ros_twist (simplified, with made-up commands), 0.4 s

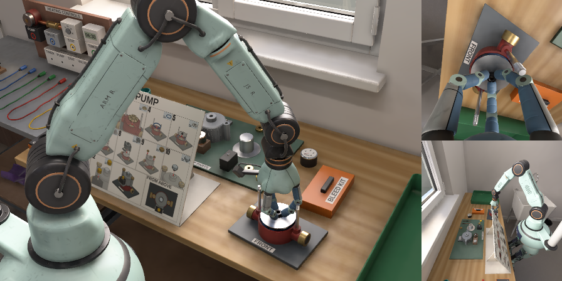R 325 -287 79, 1 0 -100, 100 -9 1, 12, tips 0 -14 146, 12 7 146, -13 7 146. Base. Camera -443 -704 936, 63 50 -59, 57 -82 -7

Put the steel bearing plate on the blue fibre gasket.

twist: {linear: {x: 0.002, y: 0.002, z: -0.024}, angular: {x: 0.00, y: 0.00, z: 0.00}}
gripper: {position: 0.000}
thumb: {thumb_x: 0.000, thumb_y: -0.020, thumb_z: 0.010}
index: {index_x: 0.024, index_y: 0.012, index_z: 0.014}
middle: {middle_x: -0.024, middle_y: 0.014, middle_z: 0.016}
cmd_vel: {linear: {x: 0.000, y: 0.000}, angular: {z: 0.000}}
